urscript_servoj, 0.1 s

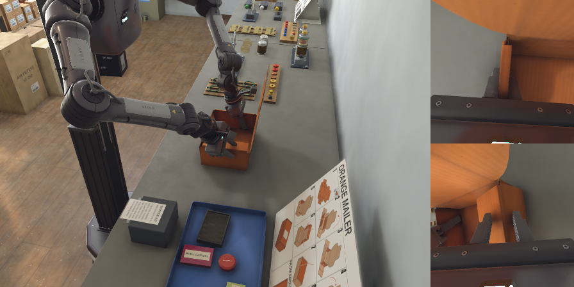R joints 45 52 -82 95 -21 -13 119, 515 -125 86, 44 47 -76, -5 -83 -55, 35. L joints 64 29 -107 80 -40 -34 133, 526 123 25, 39 1 -92, 2 -100 -1, 9. Torso joints 945. Base. Camera 657 -1054 851, -17 77 -62, 98 22 1
servoj([0.7829, 0.9040, -1.4341, 1.6501, -0.3702, -0.2310, 2.0840]) # right
rq_move(175) # right
servoj([1.1151, 0.4975, -1.8623, 1.3913, -0.6943, -0.6006, 2.3225]) # left
rq_move(234) # left
set_torso([0.945])
set_base([0.000, 0.000, 0.0000])

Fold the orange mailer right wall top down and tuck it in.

servoj([0.8377, 0.7978, -1.4580, 1.6175, -0.5198, -0.4608, 2.0957]) # right
rq_move(198) # right
servoj([1.1024, 0.4883, -1.8842, 1.3700, -0.6377, -0.5986, 2.2932]) # left
rq_move(238) # left
set_torso([0.943])
set_base([0.000, 0.000, -0.0005])
